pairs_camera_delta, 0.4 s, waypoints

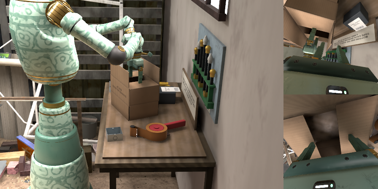R -37 -94 2008, -2 92 38, 47 35 -82, 110. L -26 -257 2136, 32 89 -31, 89 -16 44, 40. Base. Camera 1693, 2 -92 -38

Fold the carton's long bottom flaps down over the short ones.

R: position x=-3 y=-1 z=+7 rotation rx=+0.1 ry=+0.6 rz=+0.5 grip=+1 | L: position x=+1 y=+9 z=+3 rotation rx=+0.0 ry=+0.5 rz=+0.2 | base forward=+0 left=+0 turn_left=+0.0
